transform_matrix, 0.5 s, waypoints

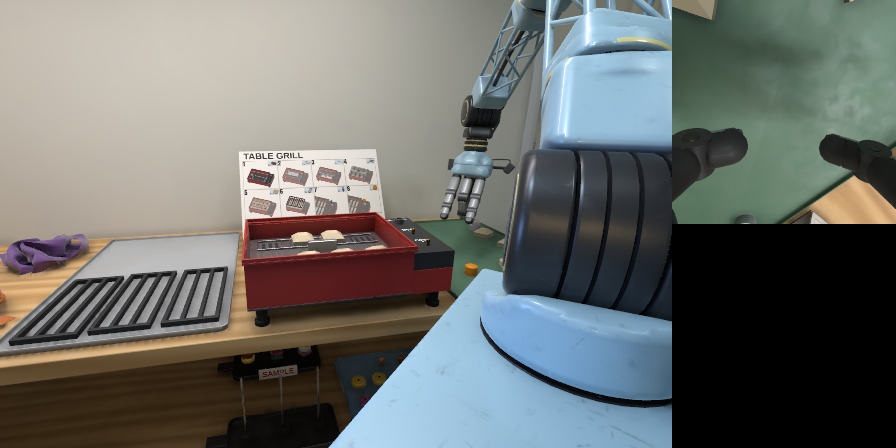R 350 -621 102, -1 11 -99, -11 99 11, 52, tips 0 -39 161, 30 121 160, 0 37 163, -30 124 157. Base. Camera 66 360 372, 57 -76 -30, -80 -60 0
matrix: -0.994 -0.107 -0.008 0.350 -0.107 0.988 0.112 -0.621 -0.004 0.112 -0.994 0.102; gripper: 0.052; thumb: 0.000 -0.039 0.161; index: 0.030 0.121 0.160; middle: 0.000 0.037 0.163; ring: -0.030 0.124 0.157
base: 0.000 0.000 0.000

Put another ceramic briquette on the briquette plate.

matrix: -0.991 0.134 0.007 0.333 0.134 0.990 0.036 -0.768 -0.002 0.036 -0.999 0.052; thumb: 0.000 -0.038 0.160; index: 0.030 0.125 0.156; middle: 0.000 0.036 0.163; ring: -0.030 0.123 0.158
